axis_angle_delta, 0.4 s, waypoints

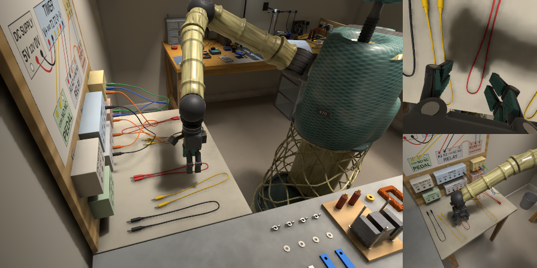R 749 -223 62, 1 -1 -100, -53 -85 0, 78. Base. Camera 1171 255 676, -56 -57 -61, -73 69 3

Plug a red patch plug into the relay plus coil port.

position: 1.3 -1.1 -1.8; rotation: 0.01 -0.01 -1.00 3.5; gripper: 3.6
base: 0.0 0.0 0.0
